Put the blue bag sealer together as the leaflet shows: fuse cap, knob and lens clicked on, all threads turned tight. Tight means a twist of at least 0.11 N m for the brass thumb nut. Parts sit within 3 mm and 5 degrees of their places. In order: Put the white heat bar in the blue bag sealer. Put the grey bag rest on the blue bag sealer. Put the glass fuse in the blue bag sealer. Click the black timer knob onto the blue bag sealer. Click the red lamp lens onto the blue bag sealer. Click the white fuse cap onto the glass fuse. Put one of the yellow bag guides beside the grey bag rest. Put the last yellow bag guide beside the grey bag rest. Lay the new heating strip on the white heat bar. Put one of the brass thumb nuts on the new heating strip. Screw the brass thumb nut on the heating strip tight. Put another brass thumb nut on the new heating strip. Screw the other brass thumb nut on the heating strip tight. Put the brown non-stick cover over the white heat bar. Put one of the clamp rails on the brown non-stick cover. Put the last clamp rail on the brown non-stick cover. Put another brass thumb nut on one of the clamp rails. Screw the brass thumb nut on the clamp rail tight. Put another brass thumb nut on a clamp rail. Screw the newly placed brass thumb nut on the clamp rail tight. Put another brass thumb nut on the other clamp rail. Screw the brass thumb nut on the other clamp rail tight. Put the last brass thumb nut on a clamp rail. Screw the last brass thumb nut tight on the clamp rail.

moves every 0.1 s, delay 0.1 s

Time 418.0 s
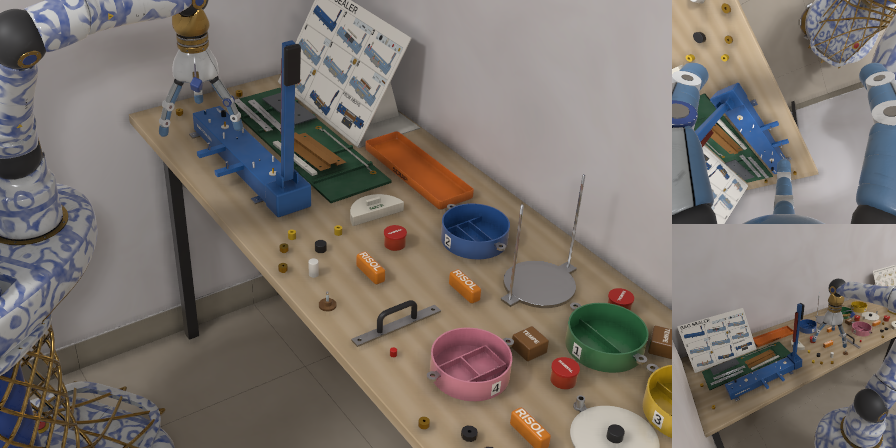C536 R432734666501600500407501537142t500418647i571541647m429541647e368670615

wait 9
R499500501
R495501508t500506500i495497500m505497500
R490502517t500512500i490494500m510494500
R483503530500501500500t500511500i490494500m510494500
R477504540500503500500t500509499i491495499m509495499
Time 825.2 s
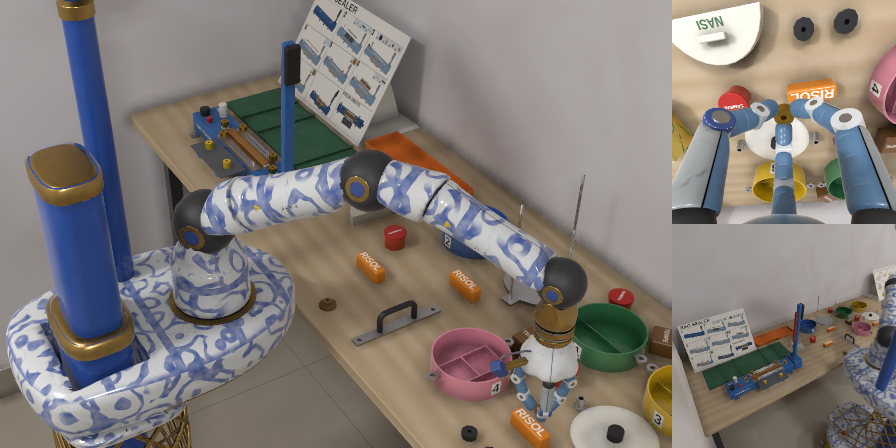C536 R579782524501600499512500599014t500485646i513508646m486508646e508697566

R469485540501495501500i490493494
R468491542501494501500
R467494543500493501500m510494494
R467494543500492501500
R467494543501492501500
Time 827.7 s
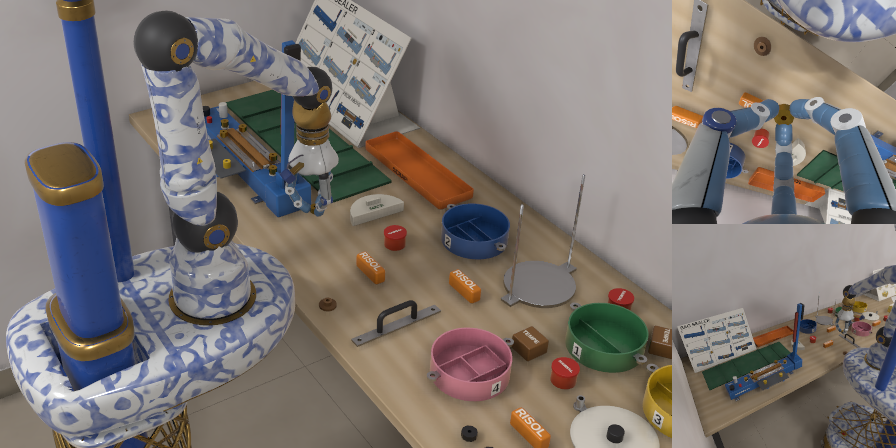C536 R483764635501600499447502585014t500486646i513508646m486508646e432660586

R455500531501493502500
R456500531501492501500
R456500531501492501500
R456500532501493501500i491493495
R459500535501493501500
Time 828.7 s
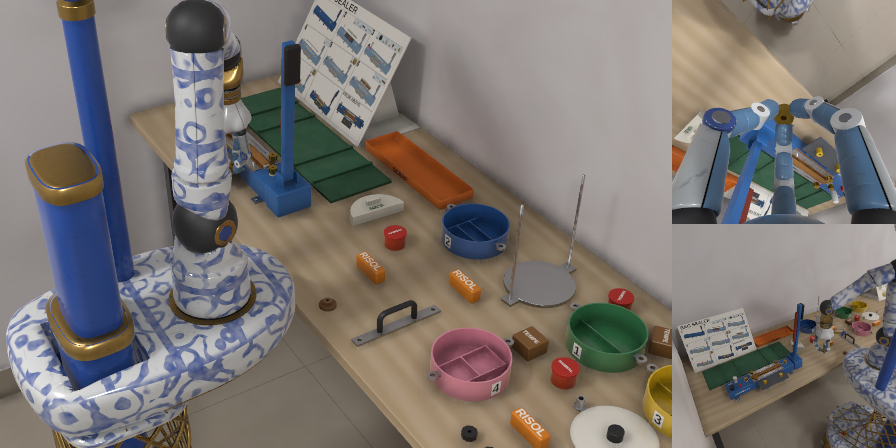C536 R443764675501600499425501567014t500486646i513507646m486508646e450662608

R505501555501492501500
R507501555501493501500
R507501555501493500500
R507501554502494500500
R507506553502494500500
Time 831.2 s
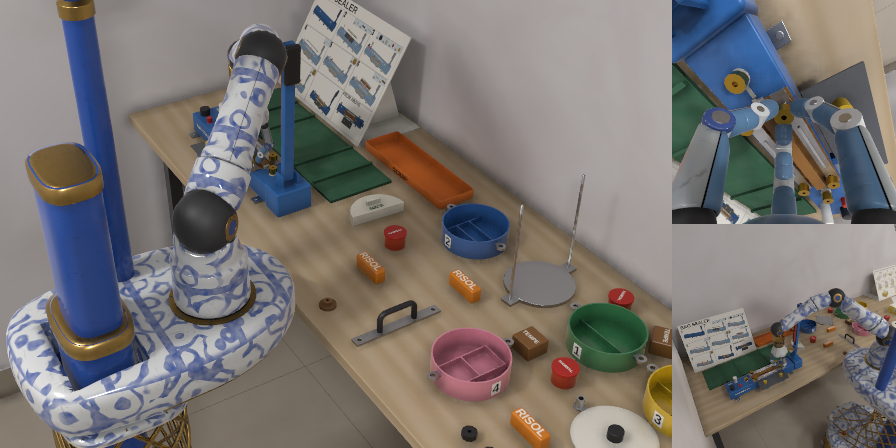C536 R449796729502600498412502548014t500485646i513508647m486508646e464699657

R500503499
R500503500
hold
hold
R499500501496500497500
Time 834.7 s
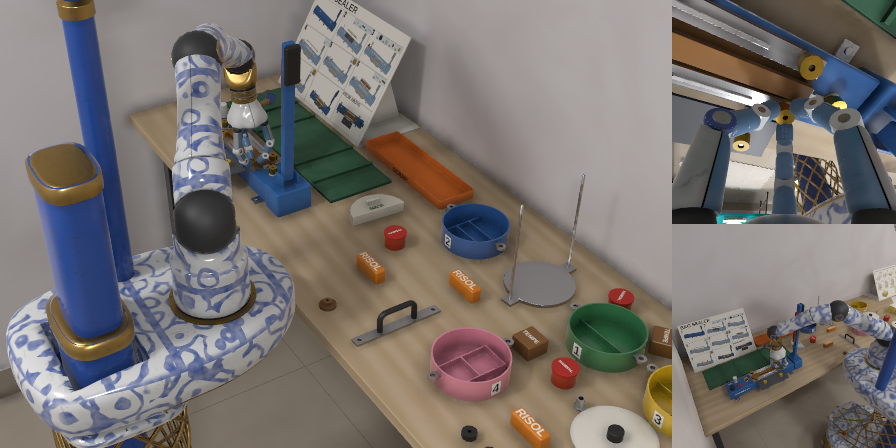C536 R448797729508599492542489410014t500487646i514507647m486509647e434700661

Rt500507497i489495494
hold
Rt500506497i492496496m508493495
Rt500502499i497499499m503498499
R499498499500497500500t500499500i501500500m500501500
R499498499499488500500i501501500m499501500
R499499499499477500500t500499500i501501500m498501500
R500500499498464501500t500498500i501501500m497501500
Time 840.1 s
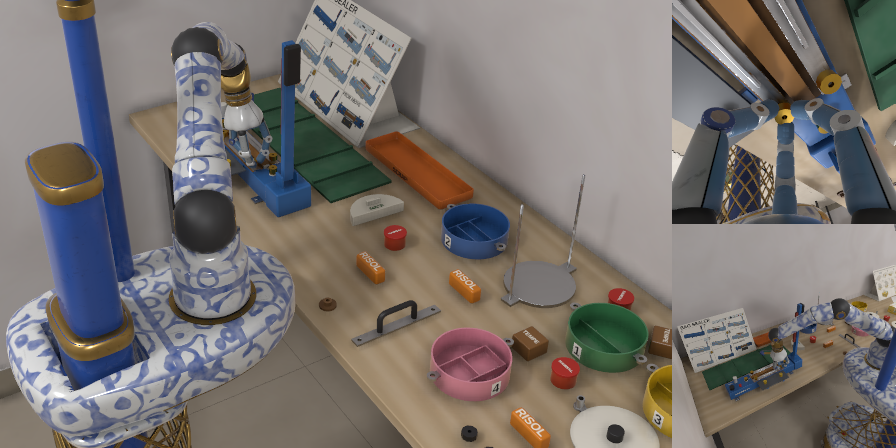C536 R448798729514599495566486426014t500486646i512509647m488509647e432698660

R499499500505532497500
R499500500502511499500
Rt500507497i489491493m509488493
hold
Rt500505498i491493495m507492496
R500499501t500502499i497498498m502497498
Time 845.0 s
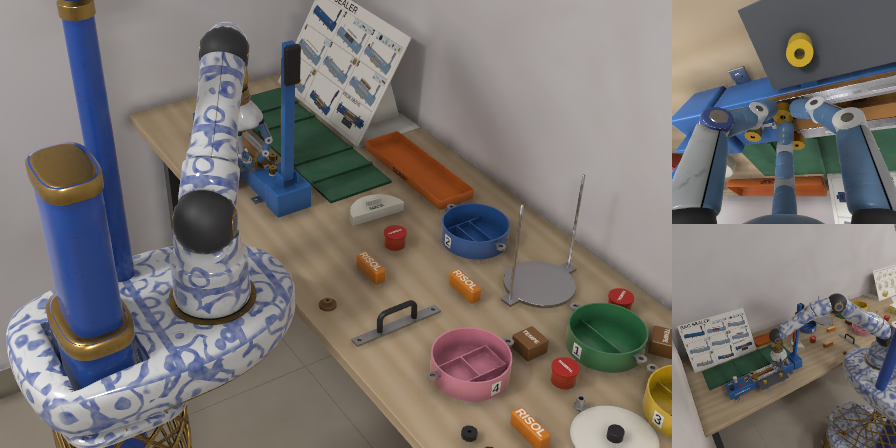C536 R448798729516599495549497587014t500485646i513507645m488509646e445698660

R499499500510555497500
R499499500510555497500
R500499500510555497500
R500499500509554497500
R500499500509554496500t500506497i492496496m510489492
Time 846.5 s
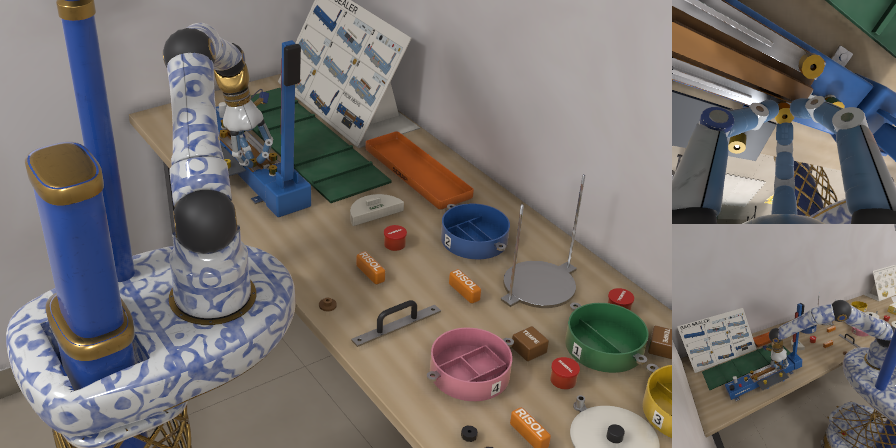C536 R448797729516599495548488413014t500485646i514508646m487508646e430698659

R500500500496476501500i501501500m499501500
R500500499494462502500t500498499i501501499m499501499
R500500499491450503500i501501500
R500500500490445503500t500499500i501500500
R500500500491444503500
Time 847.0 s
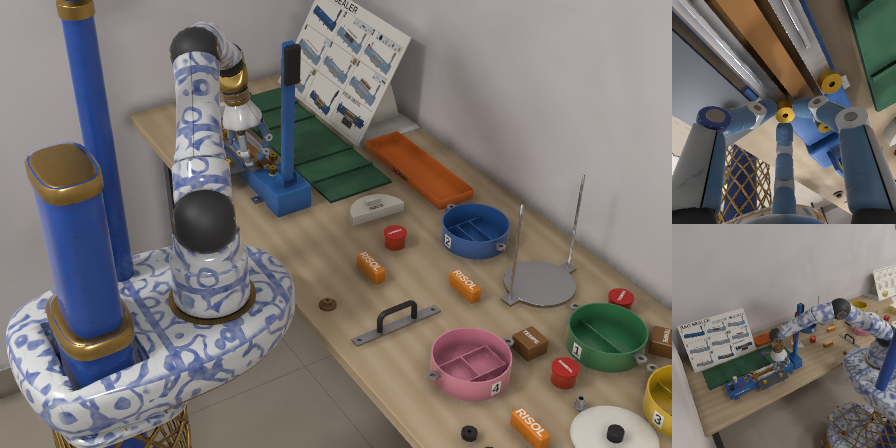C536 R448797729516599495592483464019t500483645i516510646m485509646e436698660

R500499500491444503500i500499500
R501499500491445503500i499499500
R501500500490445503500
R500500500490444503500
R500500500491445503500t500499500m499500500
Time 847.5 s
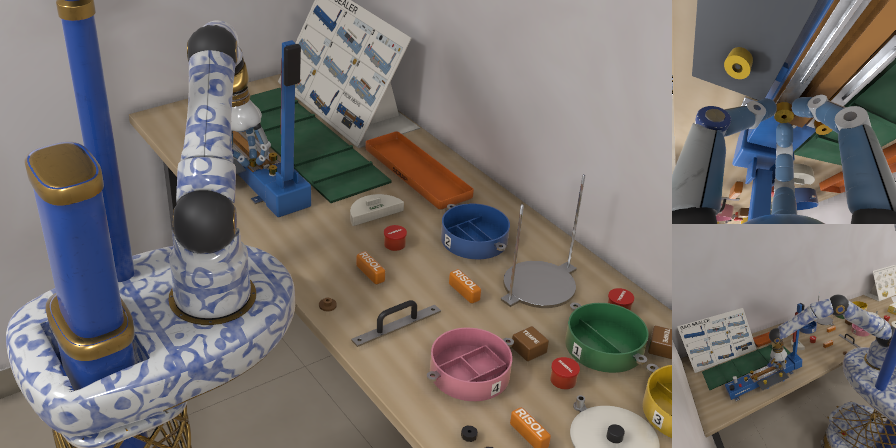C536 R448797729517598495574491567019t500483646i516508646m485510646e444697660

R500500500491445503500i500501500
R500500500490444503500i501501500
R500500500490445503500t500499501m499500501
R500500500490445503500i501501501
R500500500490445503500
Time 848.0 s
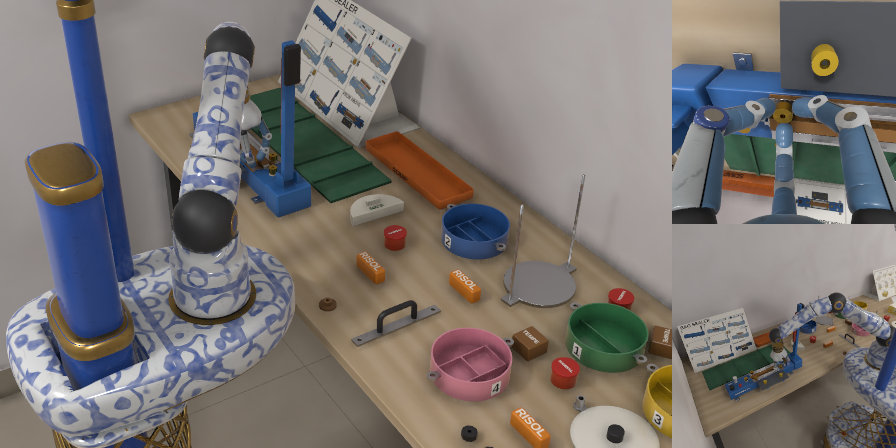C536 R448797729516599496477508597021t500481646i516509646m484510646e451698660

R500500500490444504500t500499500e517506501
R500500500490444504500i501500500
R500500500491445503500
R500500500492449503500
R500500500495468502500m499500500
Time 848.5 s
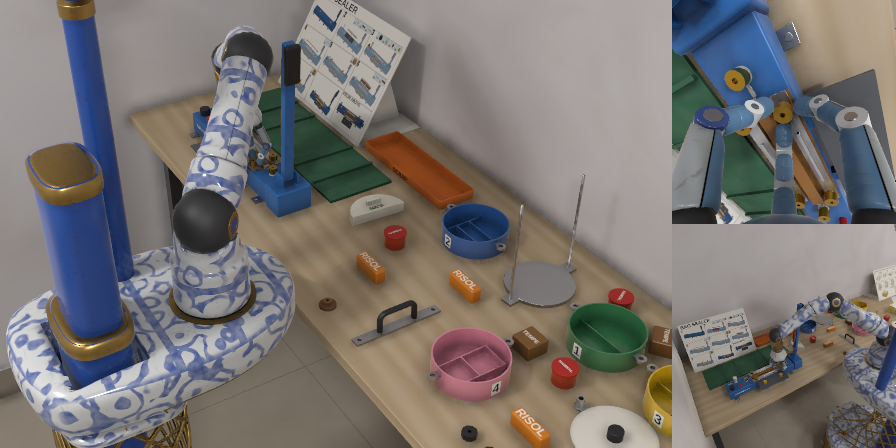C536 R448797729515599495404516524023t500480646i517510646m483510647e459701660

hold
hold
R500499500500500500500
hold
hold
R500500499500501500500t500502500i498499500m503499500
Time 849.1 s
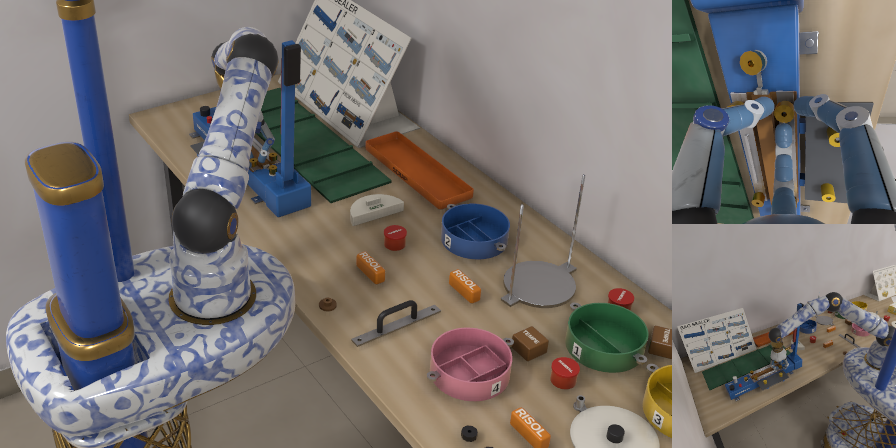C536 R448797729515599495401515505024t500480646i517510646m482510647e459702660

R500500499500503500500t500504500i496498500m505498500
R500500500502512499500t500504500i496498500
R500500500504523498500t500504500i496498500m505497500
R500500500506538498500t500499500i499500500m505497500
R499500500508550498500t500501499i498499499m502499499
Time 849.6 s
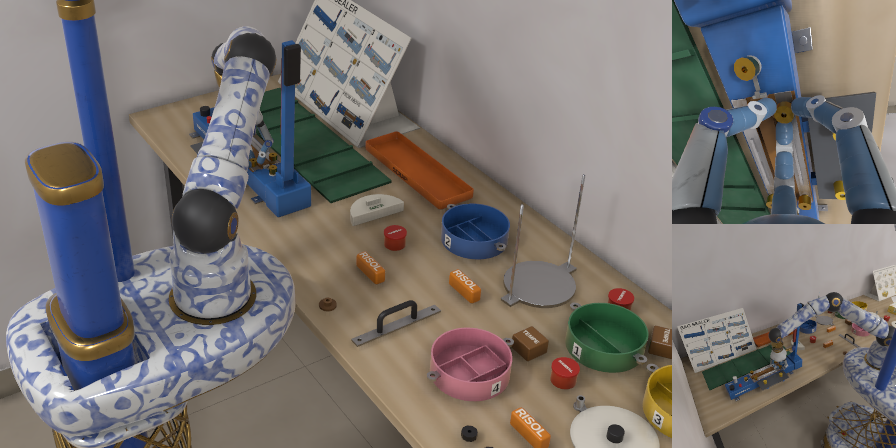C536 R448797729516599495407516532017t500483647i515508647m487508647e457701660

R500500500509555497500t500505498i493497497m505496497
R500500499509556497500t500510496i490495495m507493494
R500499499509557497500t500511495i490494494m509491493
R500499499509557497500t500510496i491494495
R500499499510556497500t500509496i492493495m510491493
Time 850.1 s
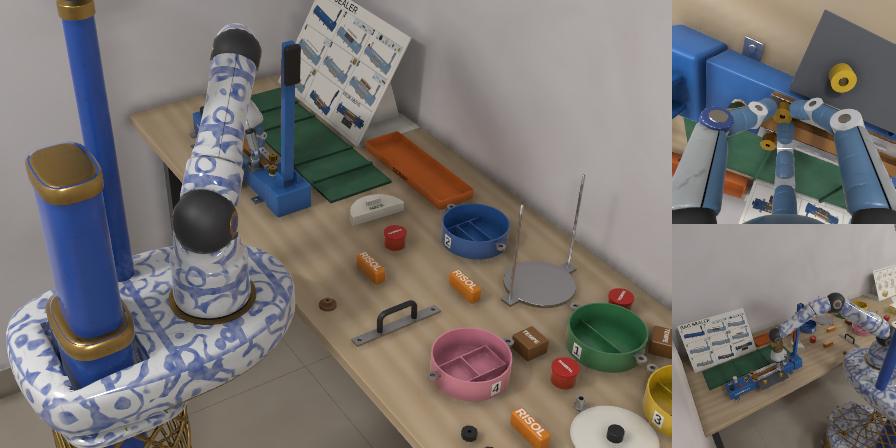C536 R448798729515599495485508599014t500484646i511508646m488509647e450698660

R500499499510556497500m510491494e490497499
R499499499509556497500
R499499500509556497500
R499499500509556497500t500507497m510489493
R499499499509556497500
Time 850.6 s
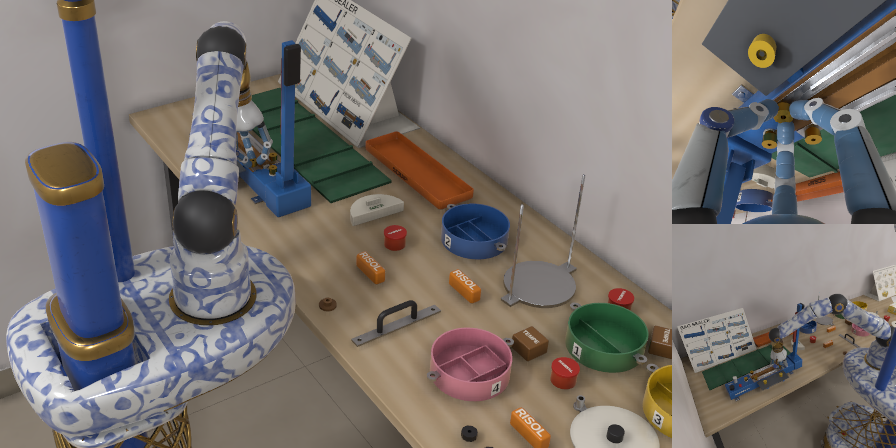C536 R448798729515599495580491559014t500485646i512508646m488509647e443697660

R499499499509556496500
R499499500509556496500
R499499500510556497500
R499499500510557497500
R499499500509557497500
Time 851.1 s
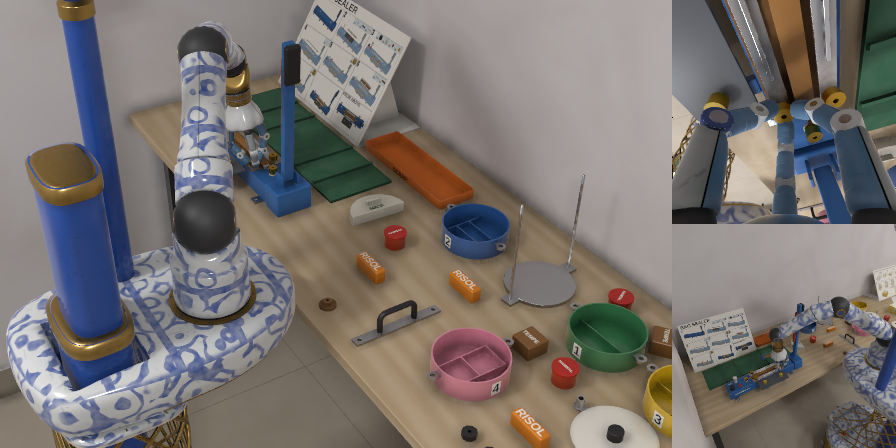C536 R448798729515599496588485454014t500485646i512508646m488509647e435697659

R499499500508552497500
R499500500505532498500
R499500500
R499500500500501499500
hold
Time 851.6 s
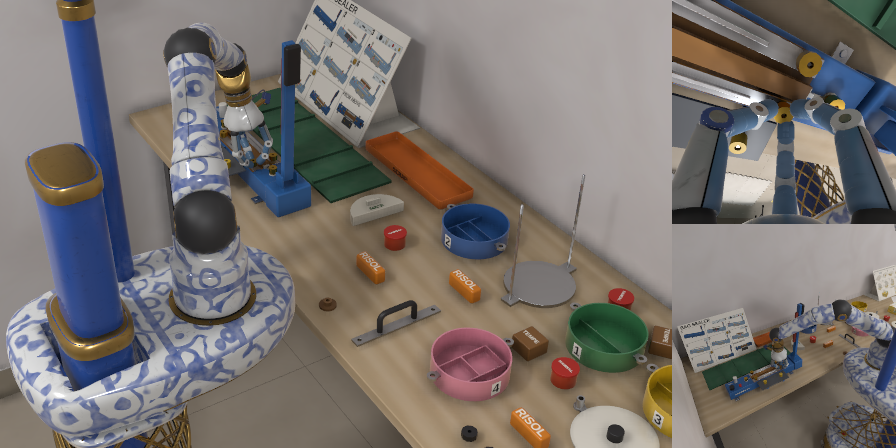C536 R448798728515599495544489411014t500485646i513508646m489509646e430698659

hold
Rt500505498i493494496m507492495
R499499500499496500500t500502500i498498499m502497499
R499499500498487501500t500499500i501500500m499500500
R500500501496476501500t500499500i501501500m499501500
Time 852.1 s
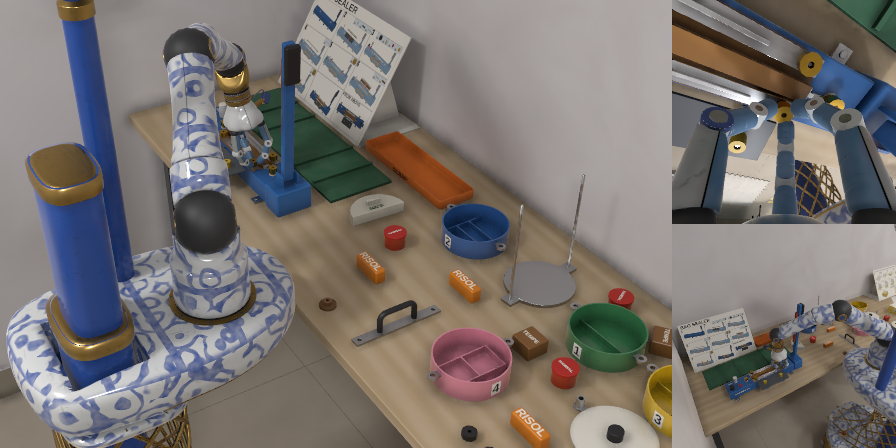C536 R448797728515599495551488415016t500484647i514509647m488509647e431698659

R500500500494462502500t500498499i501500499m498501499
R500500500492451503500t500498499i502500499
R500500500492446503500t500498500m499501500
R500500500492445503500t500499500m499501500
R500499500491445503500
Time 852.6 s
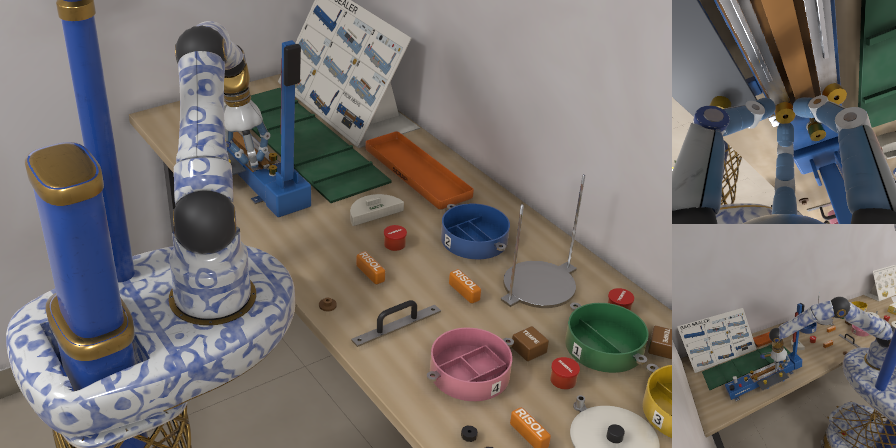C536 R448798729515599496598485490021t500481646i516510646m485511646e438697659

R501499500491446503500m498500500
R501500500492446503500i501500500
R500500500492446503500
R500500500491446503500t500499501
R500500500491445502500
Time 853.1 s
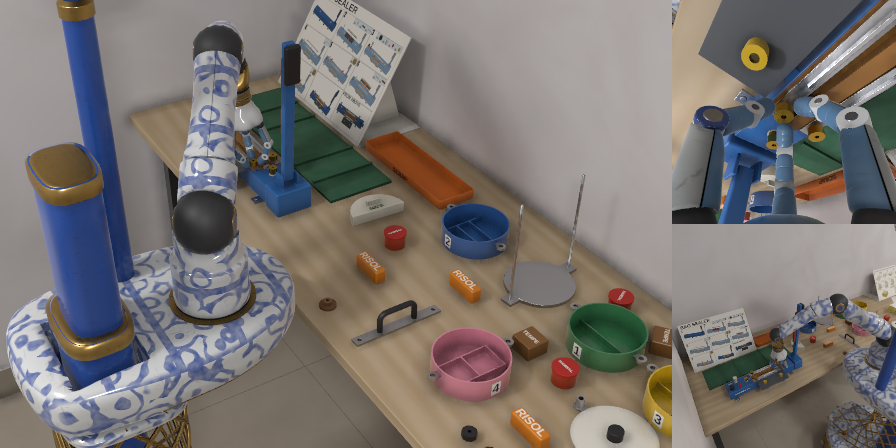C536 R448797729515599496557495582023t500481646i517510646m484511646e445697659

R500500500491445503500m499499500
R500500500491446503500
R500500500491446503500
R500500500491446503500
R500500500492446503500e516505501
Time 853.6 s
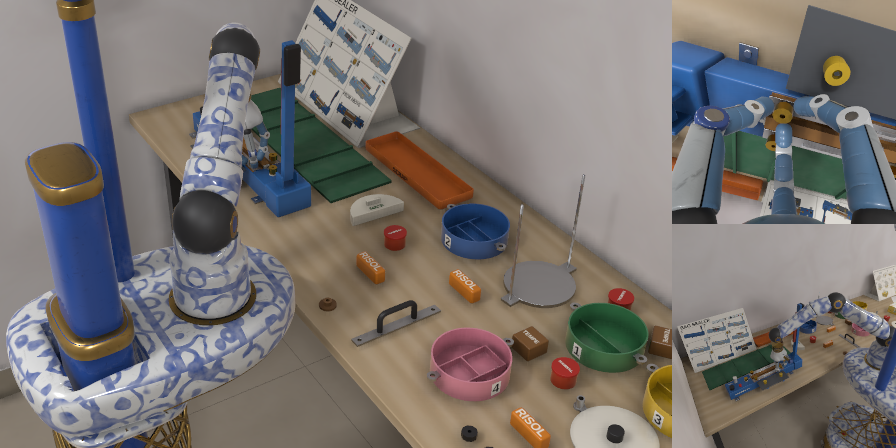C536 R448797729515599495456511589023t500480647i517510646m483509646e453699660

R500500500491445503500
R500500500491445503500
R500500500492450502500
R500500500495469501500
hold
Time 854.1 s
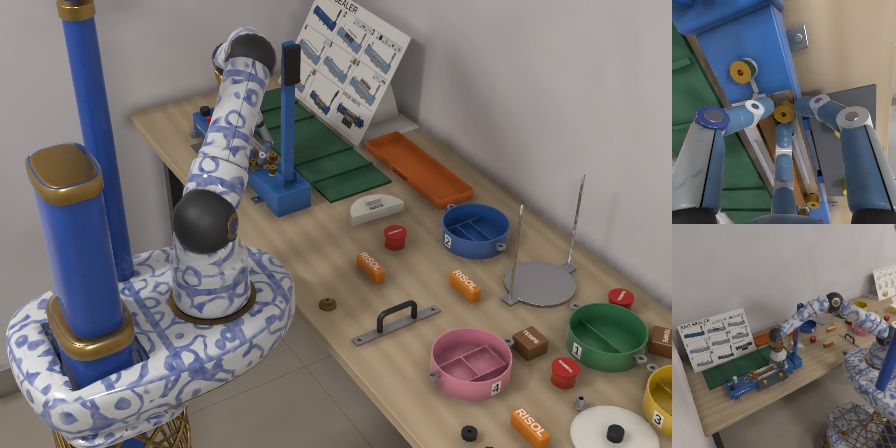C536 R448797729515599495403516519023t500480647i517510646m483509646e459702660

R500500499500499500500
hold
R501499500
Rt500503500i498499500m502499500
Rt500505500i496498500m504498500
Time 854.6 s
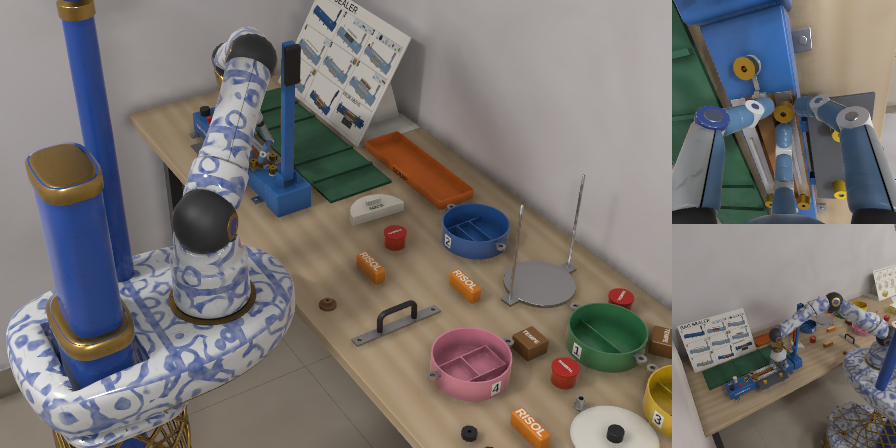C536 R448797729515599495403516518022t500481647i517510646m483509646e459702660

R500500500500503500500t500505500
R500500500502512500500t500501500i496498500m504498500
R500500500504523499500i501500500m504498500
R500500499506537498500t500502499i499499499m501500499
R500500500508549497500t500506497i495497497m504497497
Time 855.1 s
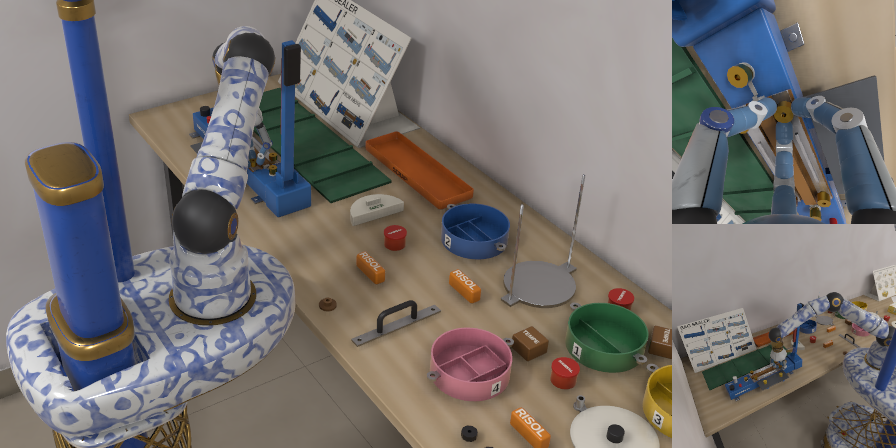C536 R448797729515599495416515552017t500483647i515508647m487508647e457701660

R500499499509554497500t500510496i490495495m508494495
R499499500509555497500t500511495i488494494m510493494
R499499500509555497500t500510496i489494495
R499499500509555497500i490494495
R499499500509555497500
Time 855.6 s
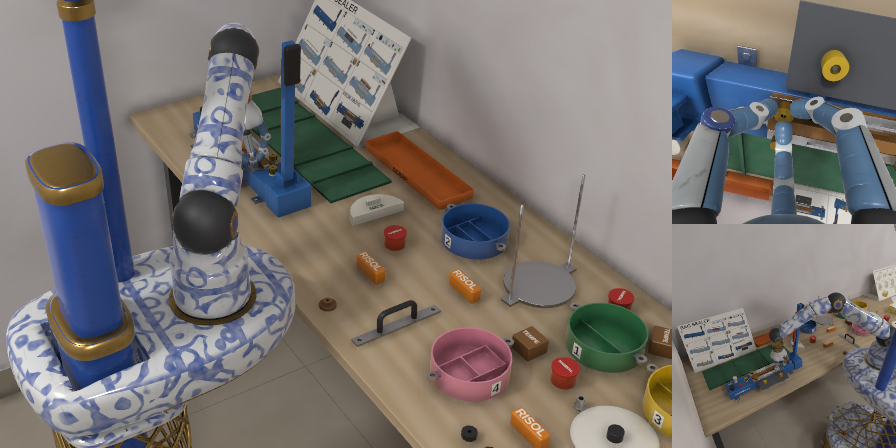C536 R448797729515599495505504600014t500485646i513508646m487507646e449698660

R499499500509554497500
R499499500509554497500
R499500501509555497500
R499500501509555497500
R499500501509555497500
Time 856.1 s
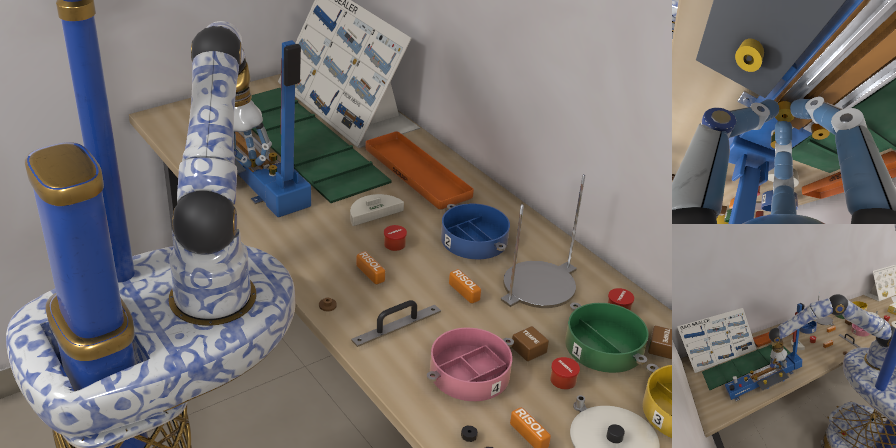C536 R448797728515599495589489543014t500486646i513509646m487507646e441697660

R500500501509555497500t500507497i490492494m511494494e489500500
R500500501509555497500
R500500501509554496500
R500500500509554496500
R501500500509555496500
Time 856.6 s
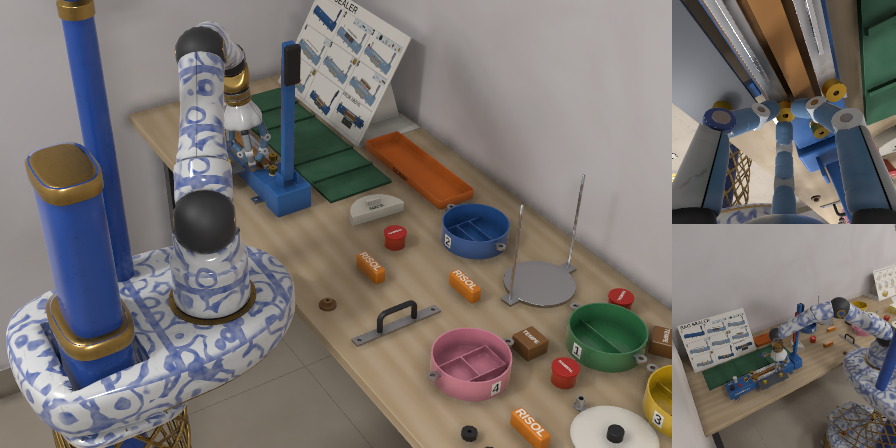C536 R448798728515599495580485442014t500486646i514508647m488508646e434698659

R501500500508551497500
R501500500505531498500
R501500500502510499500
hold
hold
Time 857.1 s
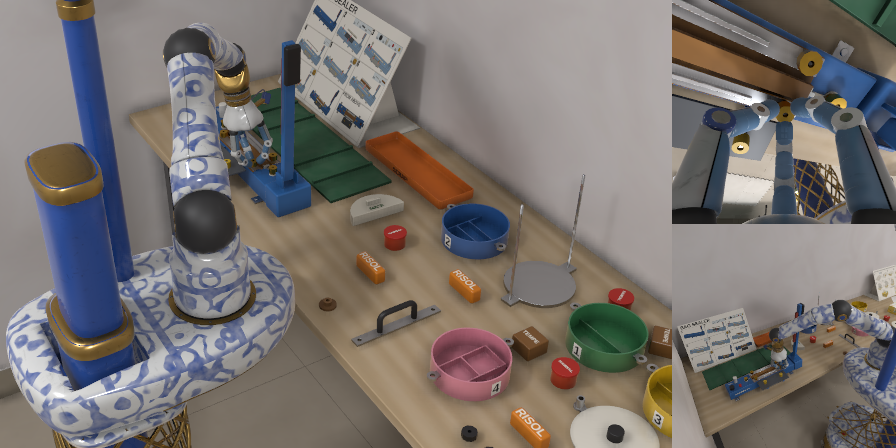C536 R448798729515599495542490410014t500486646i514508647m488507646e430698659

Rt500504499i494497497m505497498
R501499500499497500500t500501500i499500500m501500500
R501499500498488500500t500499500i501500500m499500500
R501500500496477501500t500499499i502501500m499501499
R501500499494463502500t500498499i503501499m499501499
R500501499492452502500t500497500i503501500m499502500
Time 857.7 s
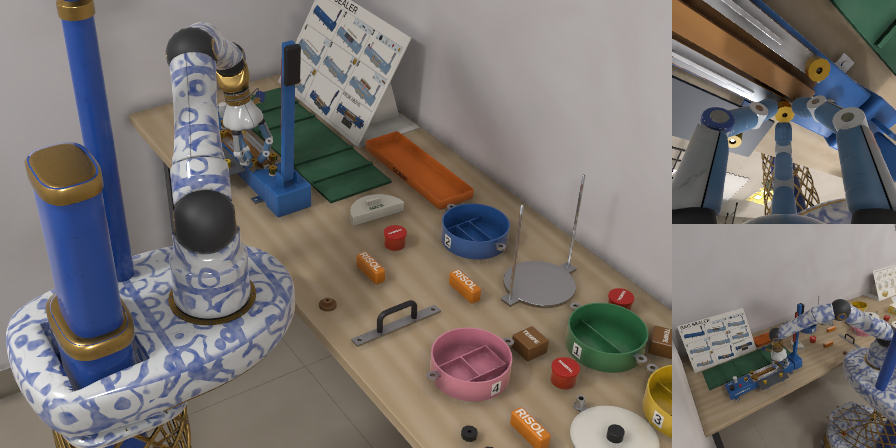C536 R448797729515599495571486431018t500484646i516509647m485508646e433698659

R499500500492448502500i502501500m499501500
R500500500492448502500
R501499500492448502500t500499500
R500499500491448502500t500499500m499500500
R499500500491448502500
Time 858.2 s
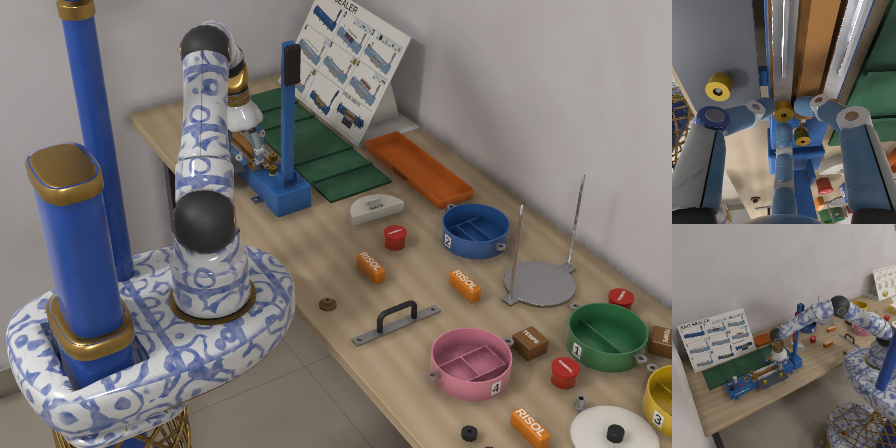C536 R448797729517598496596485525022t500481646i518510646m484509646e440697659

R500500500491447503500t500499500
R500500500491447503500
R500500500491448503500m499501501
R500500500491448503500
R501499500491448502500
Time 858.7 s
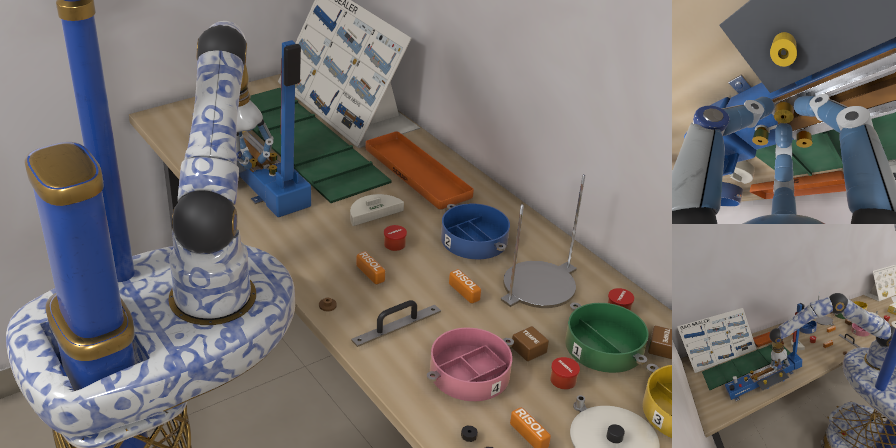C536 R448797729516599496528499596024t500480646i518510646m483510647e447697659

R500500500491448502500
R500500500491448503500
R501500500490447503500e517506501
R500500500490448502500
R500500500491448502500
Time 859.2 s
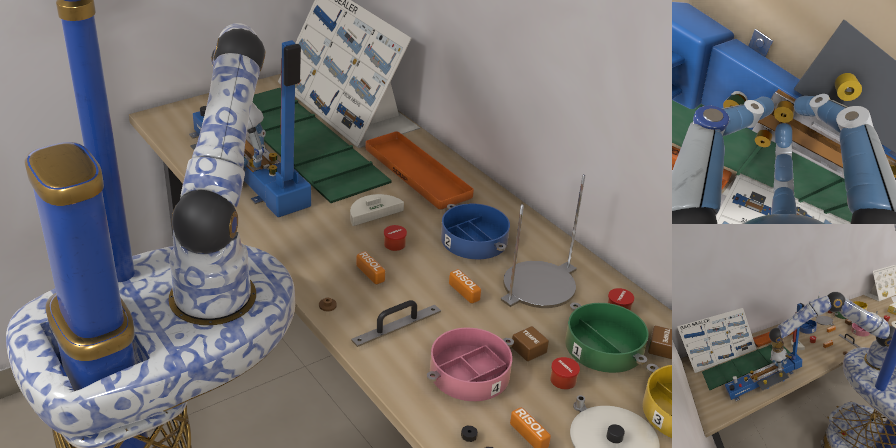C536 R448797729516599496433514573024t500480646i518510646m483510647e455700660

R500500500492451503500
R500500500495470502500
hold
hold
R500500499500500500500
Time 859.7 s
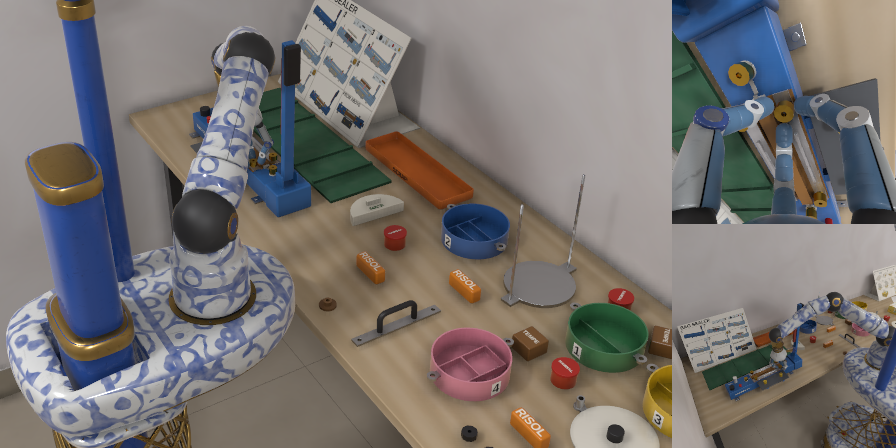C536 R448797729516599496407516533024t500480646i518510646m483510647e458701660

hold
Rt500503500i498499500m503498500
R500500500500501500500t500505500i496498500m505497500
R500500500500503500500i496498500
R500500500502512499500t500501500i496498500m505497500
R500500500504523499500t500499500i496498500m501499500
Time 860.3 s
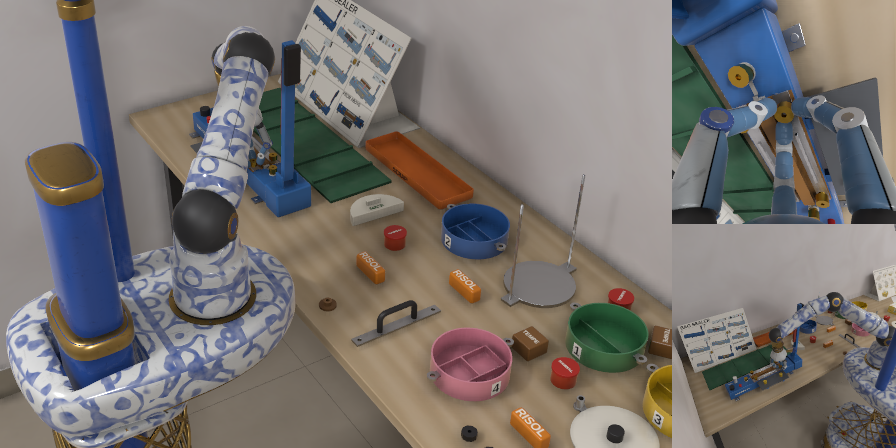C536 R448797729516599495410516541017t500483647i515508647m487508647e457701660

R499500500506535498500t500504498i495498498m505497497
R500500500507545498500t500511495i489495494m511494493
R500500500508549498500t500515493i484492490m517490489
R500499500508549498500t500515493i484493490m517489489
R500499500508550497500
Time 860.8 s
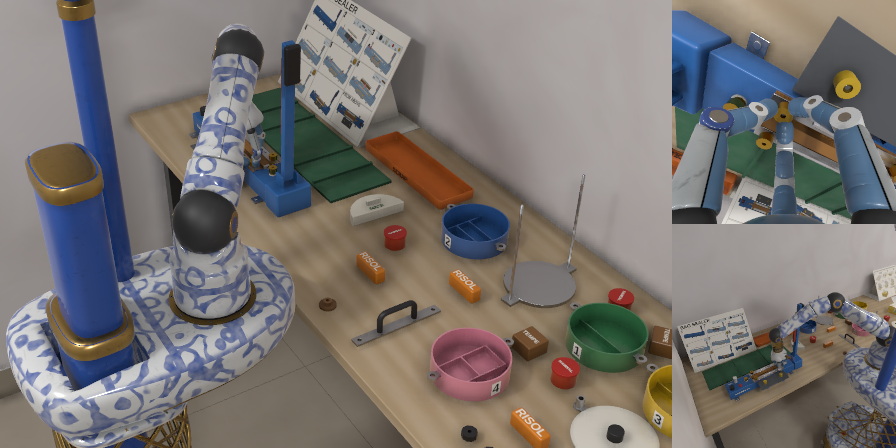C536 R448798729515599495471509595013t500485646i513506646m488508647e452699660

R500499500509550497500i484494491m516488489
R500499500509549497500t500513494
R500499500508549498500i484495492
R500499500508550498500
R500499500508548497500m515486489
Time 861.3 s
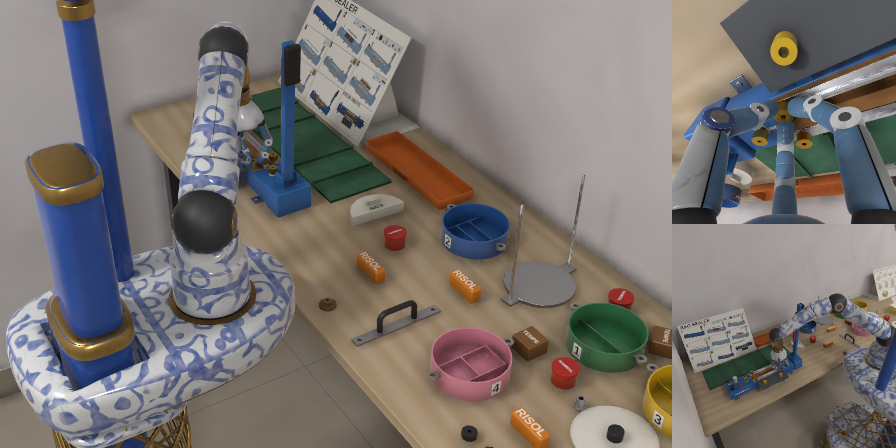C536 R448798729515599495562495578013t500486646i514506646m488509647e445698660

R500499500507539497500
R500499500505529498500i483495491m515485489
R500499500504525499500
R500499500504524499500
R500499500505524498500i482496491e497498499
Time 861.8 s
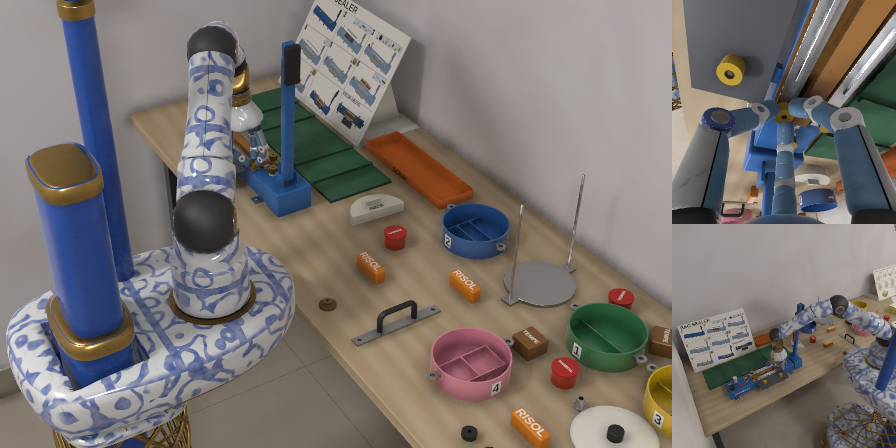C536 R448798729514599495595487528013t500486646i513506646m488509647e441697660

R500499500505524498500
R500499500504524499500
R500499500504524499500
R500499499504524498500t500511494i482497490m515483488
R500499499504523498500
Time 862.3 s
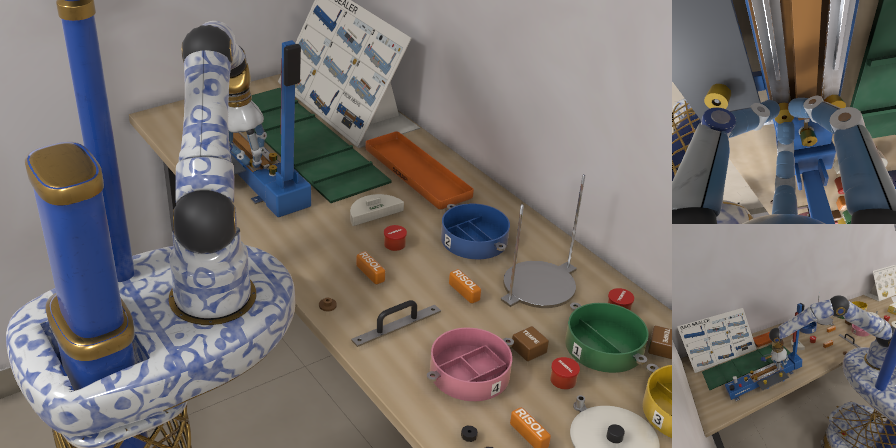C536 R448798729515599496597485481013t500486646i514506646m488510647e438697659

R500499500503517499500
R500498500502511499500t500510495i480497490m514482488
R500498499501508499500
R500499499501508499500
R499499500501508499500
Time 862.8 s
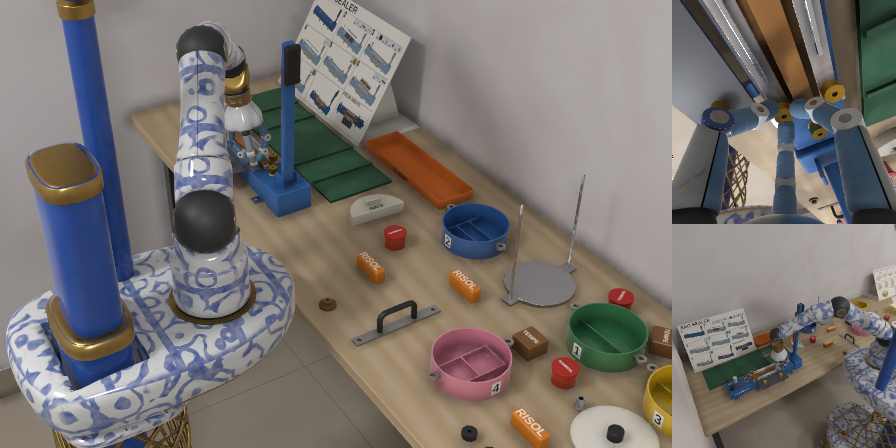C536 R448798728515599496590484458013t500485646i510510645m489509646e436697659

R499500500501508500500i486493492m513482489
R499500501502508500500t500513494i489492493
R499501501502508500500i493491495m512483489
R499501501501509500500
R499501501501509500500
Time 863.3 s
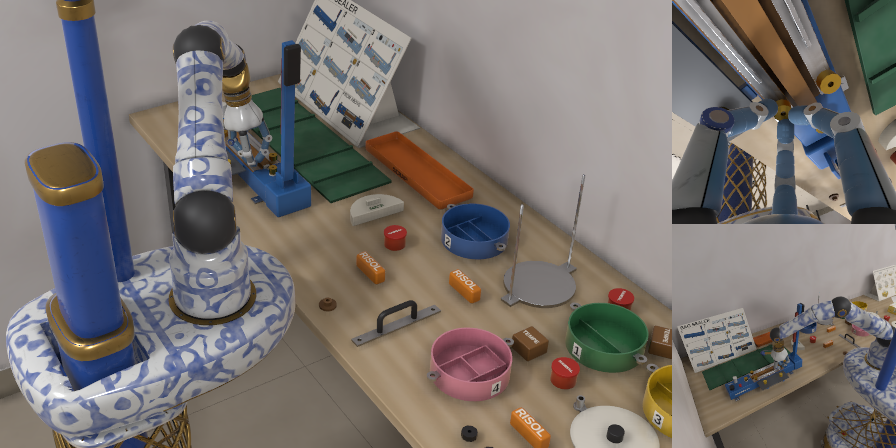C536 R448797728515599496582485445010t500484646i508510644m491507645e435697659

R499502502502508500500t500515493i492491495m509484491
R500503502502509499500t500513494i490490493m512493494
R500503502503515499500t500513493i489489492m512493493
R500503502504520499500
R501503502503517500500
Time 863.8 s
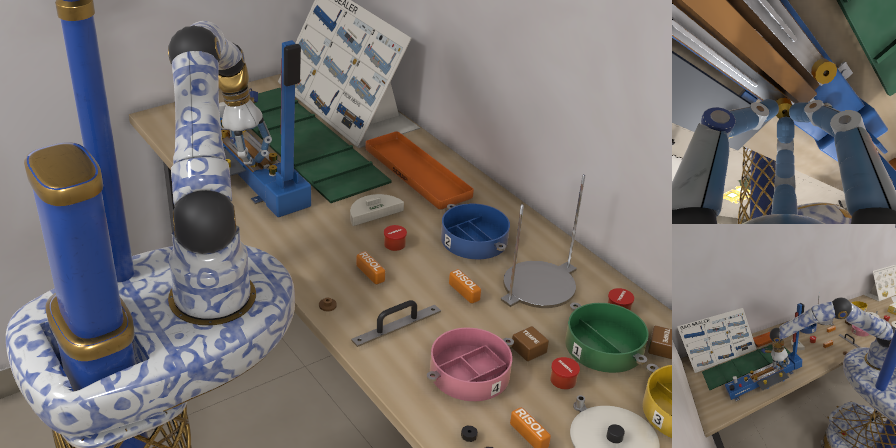C536 R448797728516599496565486425009t500485646i510509645m493507644e432697659

R501503502502511500500t500512494i486491491m510489493
R502503502502509500500
R502503501502508500500t500512494i486490491m510490493
R502503501501508500500
R502503501501508499500
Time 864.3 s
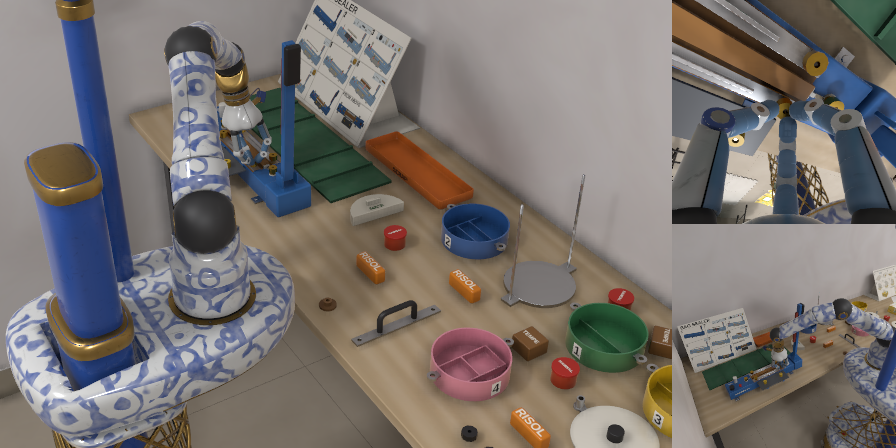C536 R447797728515599496550489414009t500486646i511508645m494508644e431697659

R502503501501505499500
hold
hold
R500500500
hold
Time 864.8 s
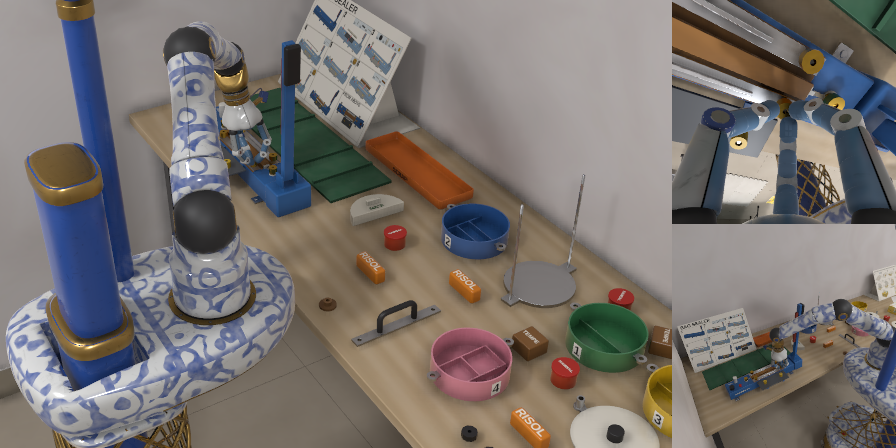C536 R447797728515599496546489412009t500486645i512508645m494509644e431697659

hold
hold
R502502501t500510495i487491492m510491493
R503502501500497500500t500505498i493495496m503494497
R503503501498488501500t500497500i501500500m494500501
R503503501496478501500t500494501i506502501m490502502
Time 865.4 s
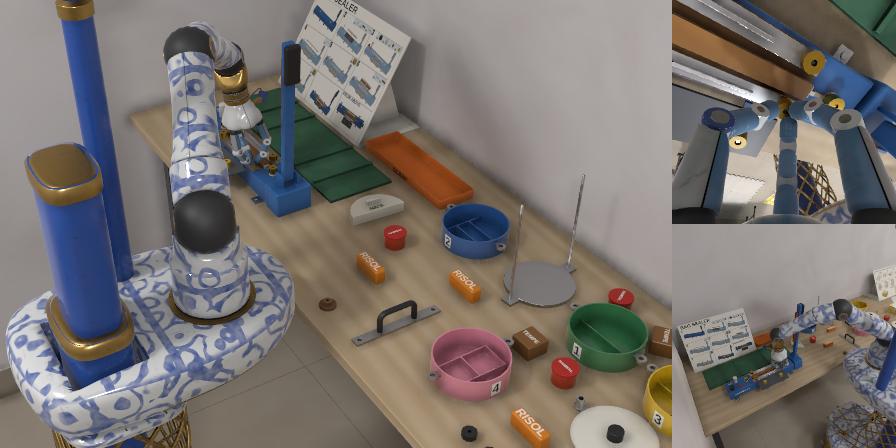C536 R448797728515599496554488417010t500485646i511508645m493509644e431697659

R502503500495466502500t500494501i508502502m488502503
R501503500493456502500t500495501i509502502m488502503
R500500500492453502500t500498501i504501501m493501502
R500499500492453502500i501500500m499500500
R500500500493453503500t500501500i499500500m502500500
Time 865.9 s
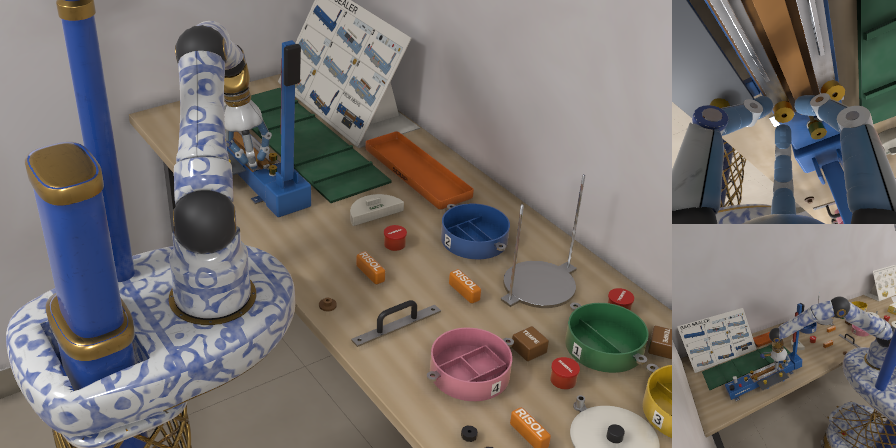C536 R448797729516599495597484482027t500479647i519510647m480510647e437697659

R500500500493453503500
R500500500492453502500
R500500500492453502500
R500501500492453503500
R500501500493457502500
